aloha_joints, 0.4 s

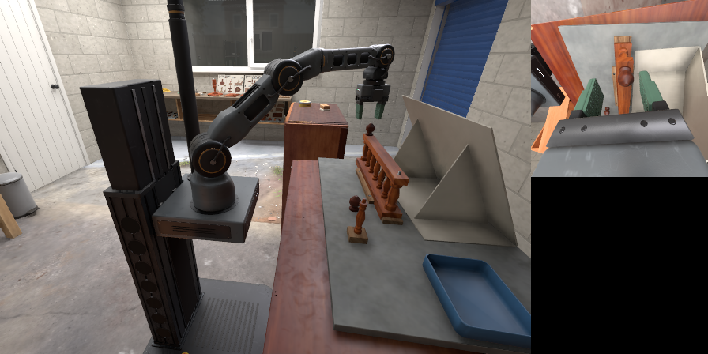R joints -27 41 46 0 92 109, 570 256 209, 1 0 -100, 99 13 1, 58. Torso joints 497. Base. Camera 316 -665 398, -11 89 -44, 99 13 0
[-0.466, 0.720, 0.796, -0.002, 1.611, 1.908, 0.62, 0.497, 0.000, 0.000, 0.000]

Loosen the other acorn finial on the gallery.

[-0.443, 0.721, 0.863, 0.003, 1.546, 2.118, 0.48, 0.497, 0.000, 0.000, 0.000]
